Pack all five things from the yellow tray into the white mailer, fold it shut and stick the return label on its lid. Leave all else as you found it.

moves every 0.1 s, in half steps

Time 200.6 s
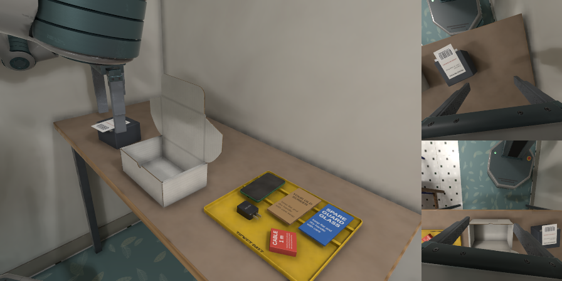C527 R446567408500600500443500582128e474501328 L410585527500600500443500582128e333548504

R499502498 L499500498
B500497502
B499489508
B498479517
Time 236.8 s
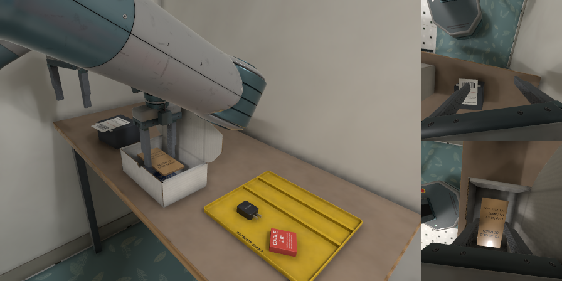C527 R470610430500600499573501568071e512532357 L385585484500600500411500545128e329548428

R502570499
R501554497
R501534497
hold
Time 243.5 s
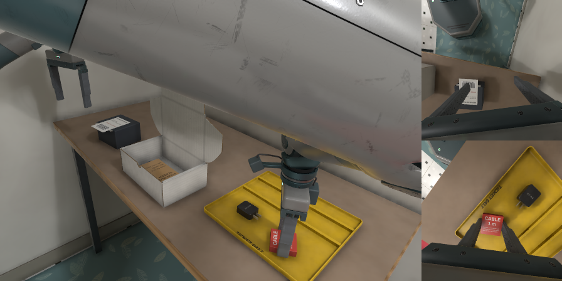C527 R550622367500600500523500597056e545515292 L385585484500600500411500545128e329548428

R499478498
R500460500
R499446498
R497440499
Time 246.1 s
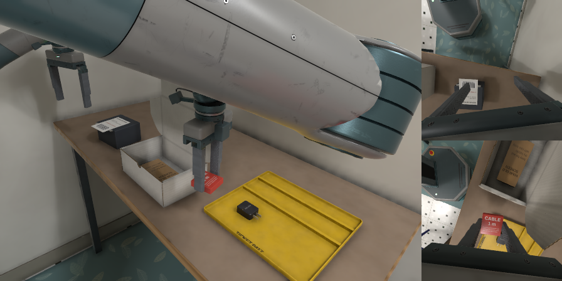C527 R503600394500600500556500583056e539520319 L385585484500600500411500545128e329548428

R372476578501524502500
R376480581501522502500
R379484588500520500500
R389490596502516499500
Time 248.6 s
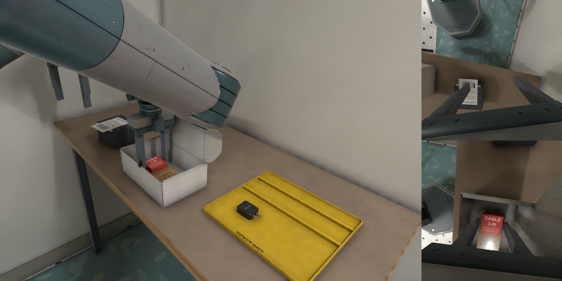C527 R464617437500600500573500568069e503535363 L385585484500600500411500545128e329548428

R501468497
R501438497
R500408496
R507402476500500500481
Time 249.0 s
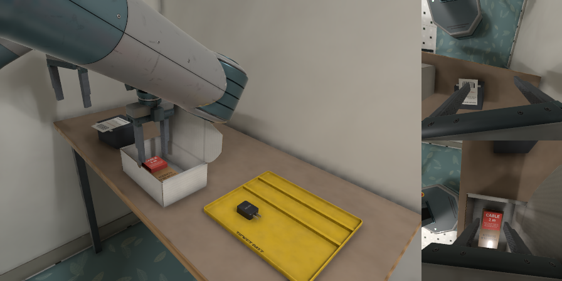C527 R464606437500600500573500568069e505531363 L385585484500600500411500545128e329548428

R524414445500502500500
R541442413
R554468392
R565486382
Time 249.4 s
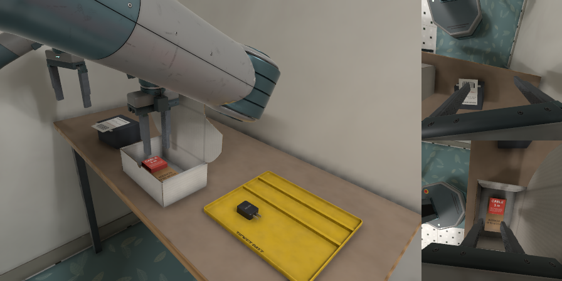C527 R470597424500600501574499568050e516527355 L385585484500600500411500545128e329548428

R572496379
R584502387
R597508398
R609510412
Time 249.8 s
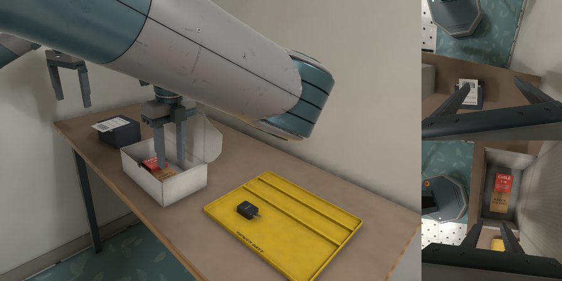C527 R483597407500600501574499568050e529526338 L385585484500600500411500545128e329548428

R616514421
R622516435
R626518443
R630522453
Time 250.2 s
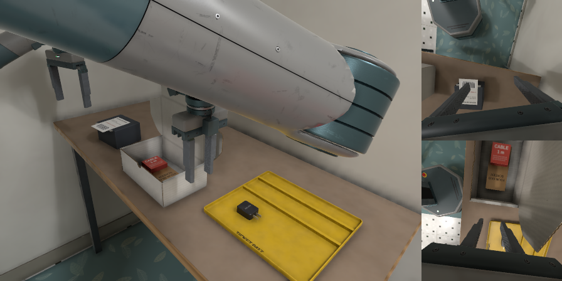C527 R503599397500600500574500568050e537522322 L385585484500600500411500545128e329548428

R630528462499498498500
R628532470499496498500
R622534476499494498500
R608532481500494500500
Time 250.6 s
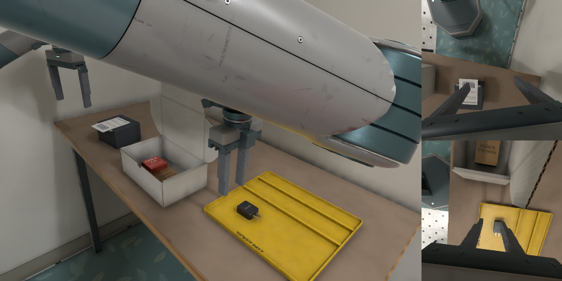C527 R523604393500600499572501569050e541519313 L385585484500600500411500545128e329548428

R588526485500494500500
R560518489
R533510493
hold
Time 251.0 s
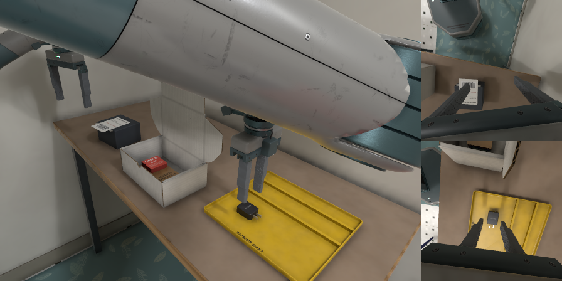C527 R532607391499600499571501571050e542518310 L385585484500600500411500545128e329548428

hold
hold
hold
R499520498
R502536499502500499500
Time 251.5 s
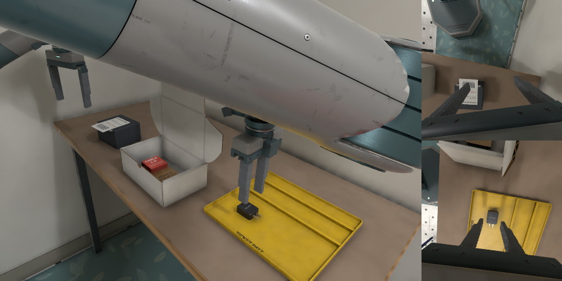C527 R533608391500600500571500571050e542518310 L385585484500600500411500545128e329548428

R502550499
R502550499
R499546498
R499542498
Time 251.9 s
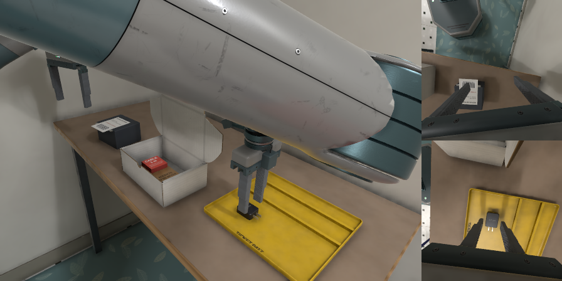C527 R533616391500600500571500571050e540522311 L385585484500600500411500545128e329548428

R499540498
R499538498
hold
hold
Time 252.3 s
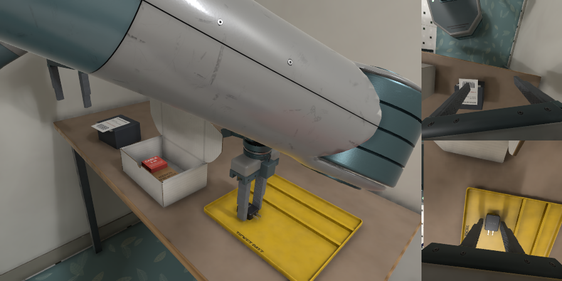C527 R533621391500600500571500571050e539524311 L385585484500600500411500545128e329548428

R499506498
hold
R499502498500500500460
R499502498500500500460
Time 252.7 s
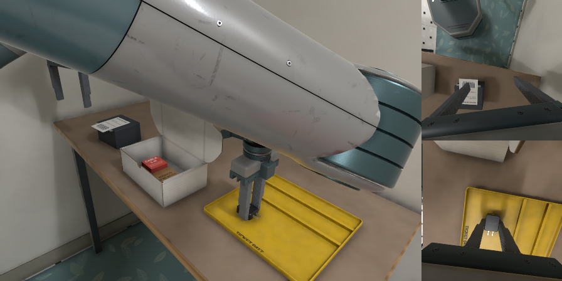C527 R533622391500600500571500571037e539525312 L385585484500600500411500545128e329548428

R499500498500500500462
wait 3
R499492498
R499478498
R500460500
R500442500
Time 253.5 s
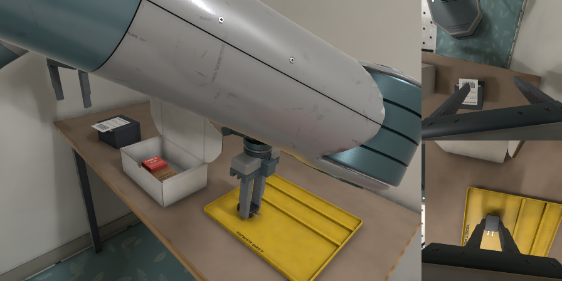C527 R533619391500600500571500571037e540523311 L385585484500600500411500545128e329548428

R498434501
R497436499
R496450497
R499470498
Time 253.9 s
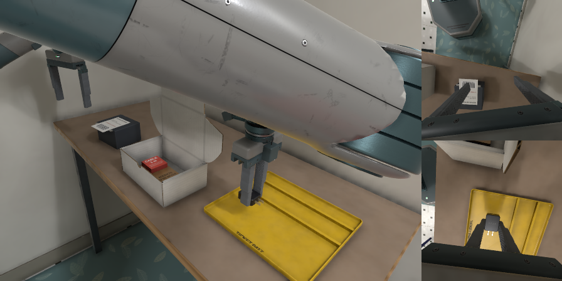C527 R533609391500600500571500571037e542519309 L385585484500600500411500545128e329548428

hold
hold
hold
hold
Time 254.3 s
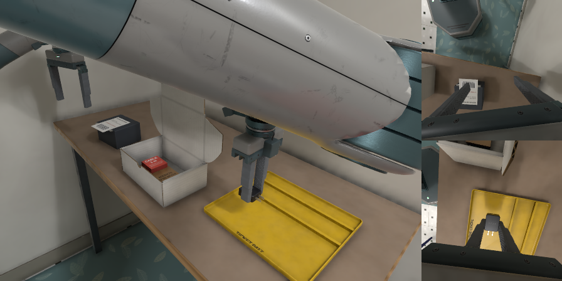C527 R533607391500600500571500571037e542518309 L385585484500600500411500545128e329548428

R474494503
R447486507500502500500
R411478513
R389470518499504498500
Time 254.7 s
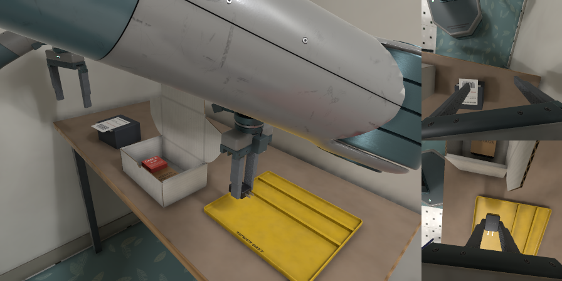C527 R525605392500600500571500570037e542519310 L385585484500600500411500545128e329548428

R371464524e486508549
R363462529500504500500e481510561
R359464535
R361468543
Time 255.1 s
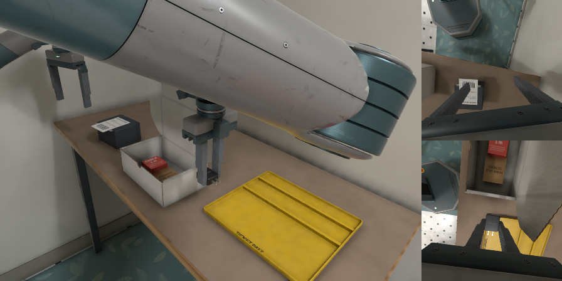C527 R504599397501600500573499569037e539521319 L385585484500600500411500545128e329548428

R367474558
R377480575
R396490597500502500500
R416508609
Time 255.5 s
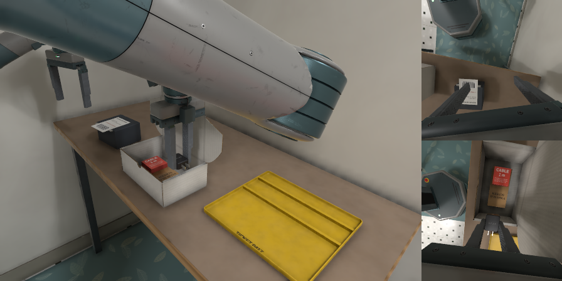C527 R485597410500600500573500568037e531524335 L385585484500600500411500545128e329548428

R440544593
R462578567
R481594536
R492590514
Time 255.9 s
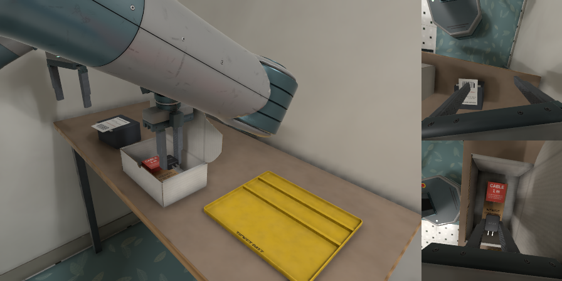C527 R479607420501600499573500568037e521529347 L385585484500600500411500545128e329548428

R499576503
R500558500
R501538497
hold
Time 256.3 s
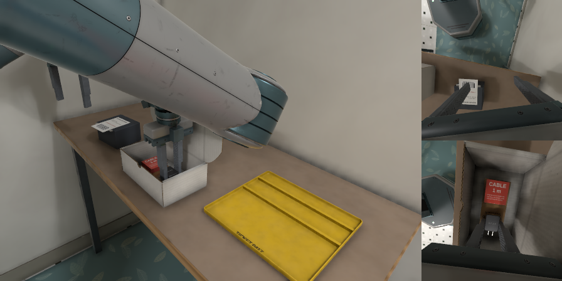C527 R479616421500600500573500568037e518534347 L385585484500600500411500545128e329548428

R499508498
hold
hold
hold
R501502497500500500512
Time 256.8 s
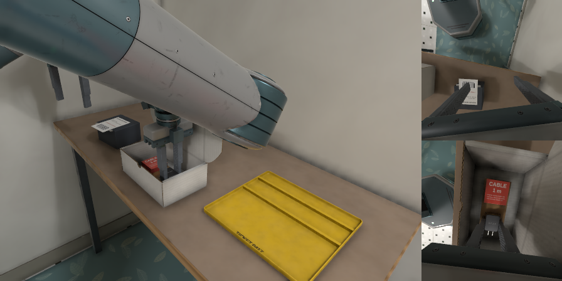C527 R479617421501600500573500568037e518534347 L385585484500600500411500545128e329548428

hold
hold
hold
R499488498
R499466498
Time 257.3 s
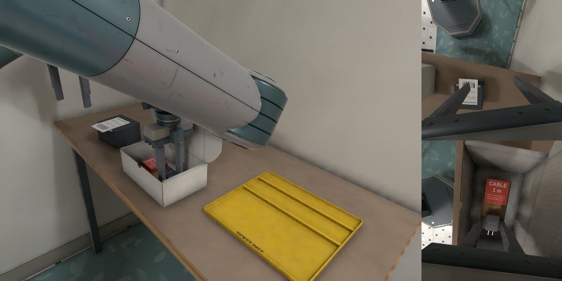C527 R479617420500600500573500568049e518534347 L385585484500600500411500545128e329548428

R496434497 L506494499500504500460
R495404496 L519484496500512500460e504482516
R504386486500500500481 L537470497501524497460e506464531
R519380473 L554456498501536497460e504444544
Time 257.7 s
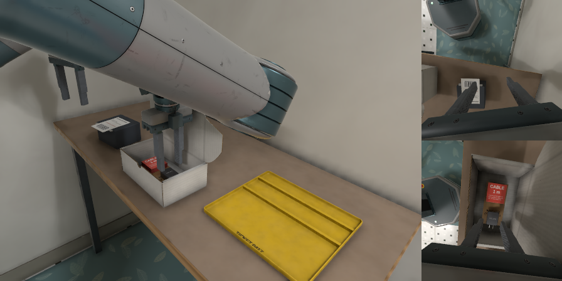C527 R479604420501600501573499568049e521529347 L388583484500600500413500550086e330546430

R538386454 L564448496501544497460e509428552
R556394437 L571440495501548497474e513418557
R566402425 L575438495500550496500e520412556
R572406419 L575436495500550496500e526408554
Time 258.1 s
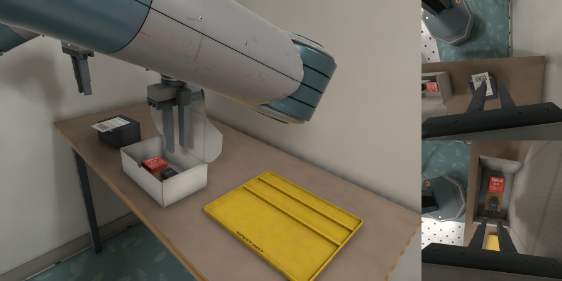C527 R486586412501600501573499568030e531520340 L399575484501600500428501570031e331534438

R578410431501500502500 L576436497500550496500e528404551
R589416450503500505500 L576436497500550496500e533402548
R597430485508500510500 L576438497500552496500e538400543
R599450521511500512500 L576436497500552496500e546404536
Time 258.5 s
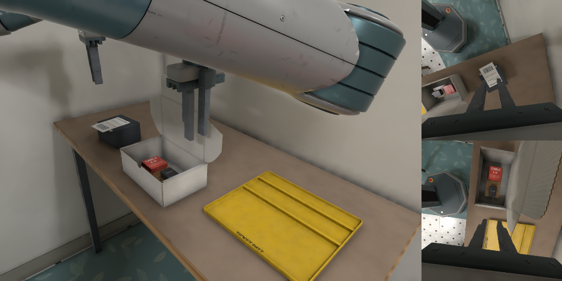C527 R499573404498600503573499568030e540512327 L411565484503600500450502587031e336519446

R590466542514500513500 L576436497500552496500e556418526
R571480545513500511500 L576436497500550496500
R550488536509500509500 L577438494500550496500
R528494521 L577440491502550495500
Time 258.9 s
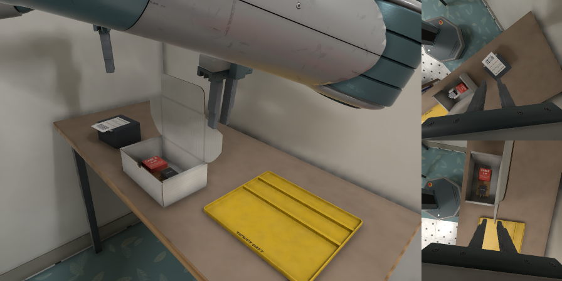C527 R512568410492599509573500568030e542508323 L423554484505600498477503597031e345508449

L579446486502552495500
L580454479501552493500
L581464469500552491500
L584474458498550488500
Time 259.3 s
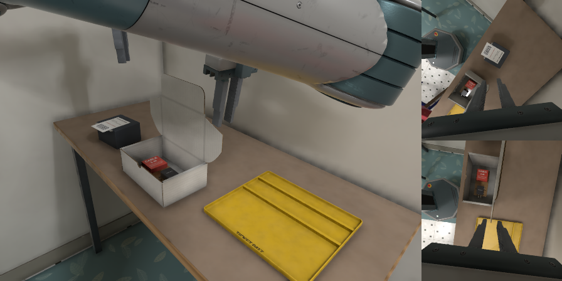C527 R513568412491599510573500568030e542508323 L436547481507600496505503600031e356502449

L585486448497550486500
L585494439496548484500
L587498433496548484500
L586502429496548484500
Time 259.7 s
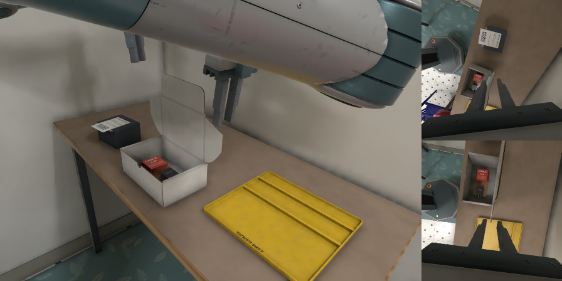C527 R513568412491599510573500568030e542508323 L450545472513599491532504595031e365501447

L586502429496548484500
L585502427493548483500
L585502430493548483500
L581502432494546485500
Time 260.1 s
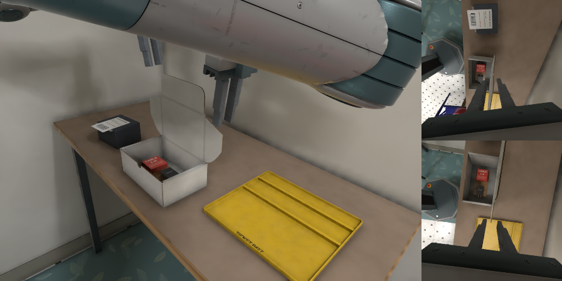C527 R514568412491599510573500568030e542508323 L464545461518597484556503583031e375502444

L570502440497540486500
L557502450498534488500e545494482
L538502465497524490500
hold
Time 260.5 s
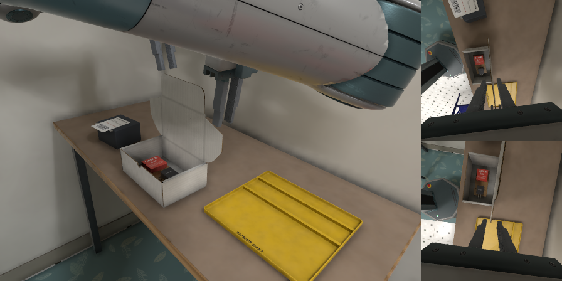C527 R514568412491599510573500568030e542508323 L474545453520595478572500570031e382502441

L507500492
hold
hold
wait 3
R496500500 L494502497
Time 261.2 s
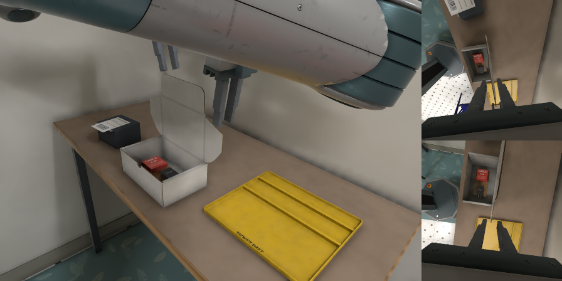C527 R514568412491599510573500568030e542508323 L476545452521595477573500568031e383502440

hold
hold
hold
hold
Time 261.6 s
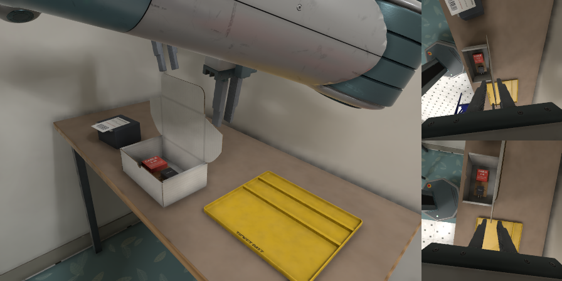C527 R513568412491599510573500568030e542508323 L475546452521595477573500568031e383502440

R493518499 L498516497
R489534501 L501530493503500501500
R488550502 L504546491
R491554505 L506550490
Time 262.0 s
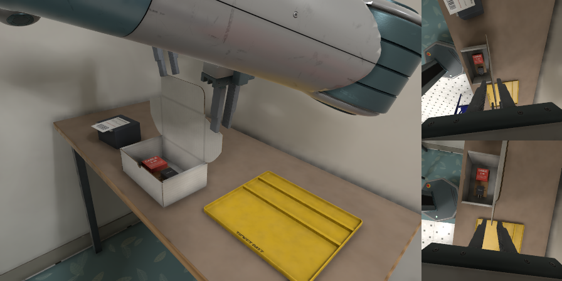C527 R512573412491599510573500568030e542510324 L476550451521595478573500568031e383504440

R493552504 L507550487
R493546504 L505542488
R494532501 L504528491
hold
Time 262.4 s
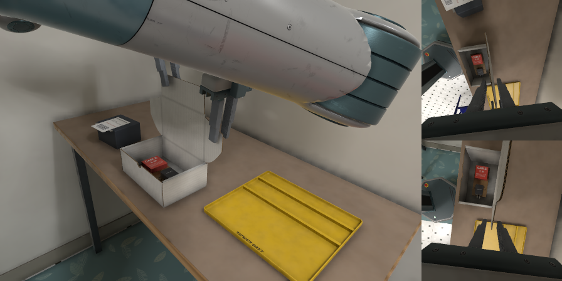C527 R512579413491599510573500568030e540514324 L477556450521595478573500568031e384508438

hold
hold
R497502499500500500470 L497502499500498500470
hold
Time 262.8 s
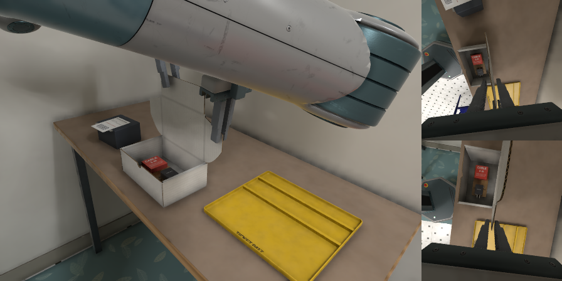C527 R512580413491599510573500568003e540514324 L477557450521595478573500568013e384508438

hold
hold
L496500497501500497500
L494500497505500493500
L493502495511500487500
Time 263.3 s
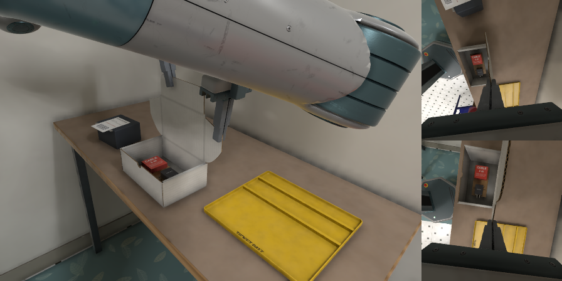C527 R512580413491599510573500568002e540514324 L477557450522595479573499568002e383509439

L489502492520500478500
L488504491526500472500
L484506488530500467500
L484506488532500464500
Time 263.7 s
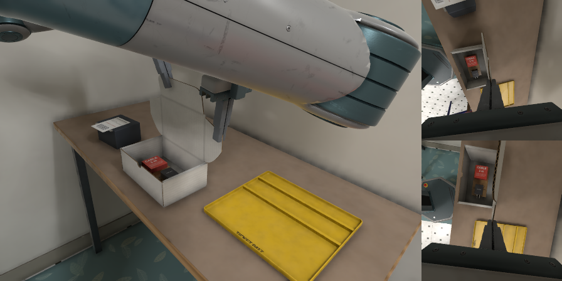C527 R512580413491599510573500568002e540514324 L476557448534594491572481567002e372515441

L484508488534500463500
L484510488534500463500
L486510487534500463500
L486512487534500463500
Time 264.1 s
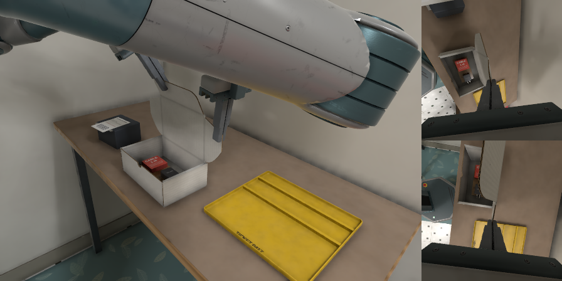C527 R512580413491599511573499568002e540514324 L474558447552585508565455561002e357525441

L487514489534500463500
L487514489533500461500
L488516491533500461500
L490516490534500463500
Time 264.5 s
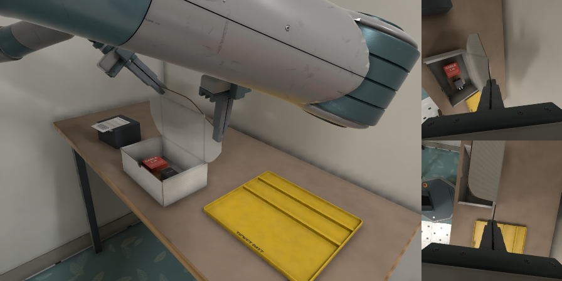C527 R512580413491599511573499568002e540514324 L472559445568569523553431550002e344536437

L491516491532500464500
L491516491532500464500
L492518493532500464500
L492518493534500463500
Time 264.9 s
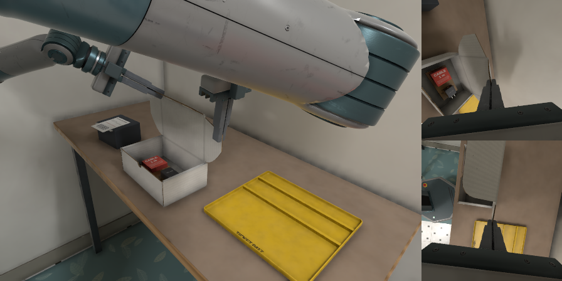C527 R512580413491599510573499568002e540514324 L471562444580549534537414535002e334548428

L494518494532500464500
L494516494532500466500
L495514496526500472500
L495512496520500478500
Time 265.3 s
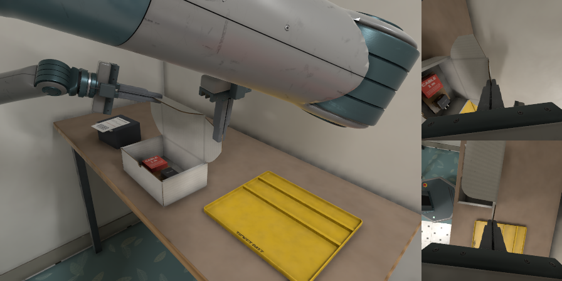C527 R512580413492599510573499568002e540514324 L470564443588527540521404519002e327560416

hold
hold
hold
hold
hold
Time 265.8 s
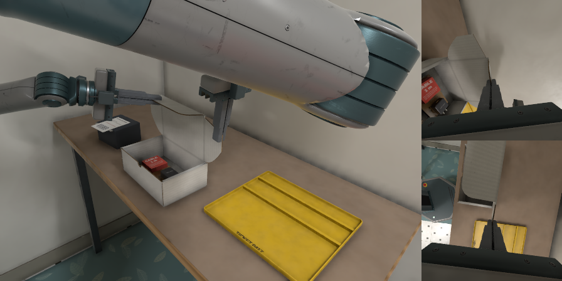C527 R512580413491599510573499568002e540514324 L470565443589520541516402515002e326564411

hold
hold
L499502498
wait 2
L499500498496500505500
L502496499488500511528
L503492501479500521500
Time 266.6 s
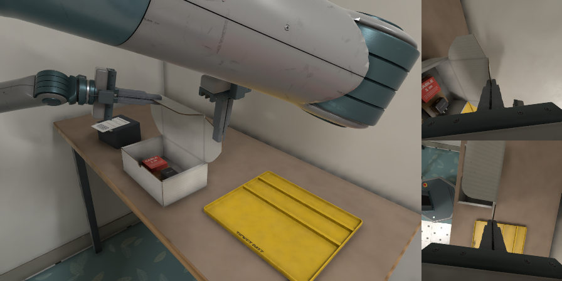C527 R512580413491599510573499568002e540514324 L470565443588523540518403517011e326562413

L504488503474500528500
L502484503470500533500
L499484503468500536500
L499482503466500537500
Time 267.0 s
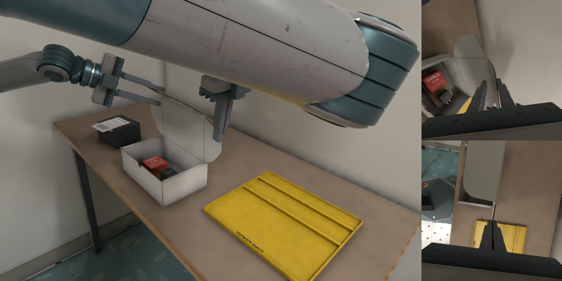C527 R512580413491599510573499568002e540514324 L471563444583542536532410531030e331552425

L494476501467500539500
L470458496468500536500
L443444497469500535500
L428454519472500536500
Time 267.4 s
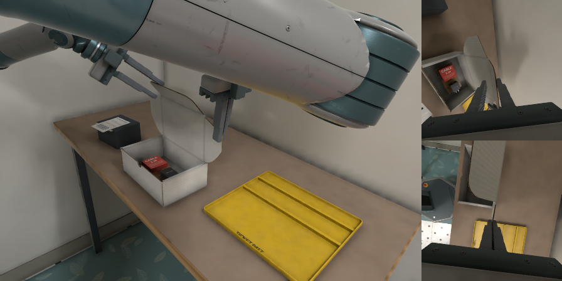C527 R512580413491599510573500568002e540514324 L467557444573563527548425546030e337538436

L427476545472498541500
L430498567473496542500
L434508575474496544500
L440514577474496544500
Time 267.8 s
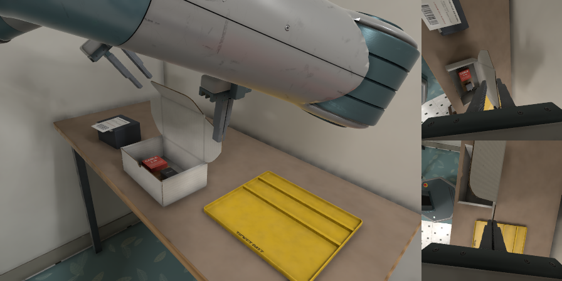C527 R512580413491599510573500568002e540514324 L457555453556581517562445556030e337524444

L449518577474496544500
L470526569474496544500
L491534562474496544500
L511540556474496544500
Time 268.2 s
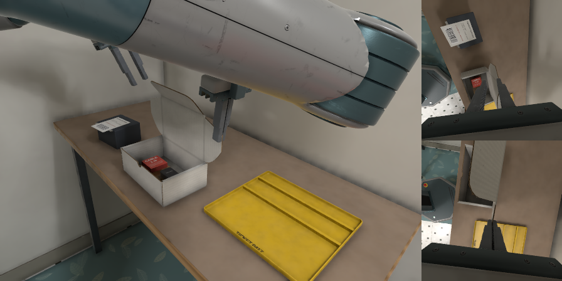C527 R512580413491599510573500568002e540514324 L451559464535594505571470564030e345515447

L521546550474496544500
L525550541478496538500
L524556530483496530500
L516566516490498519500
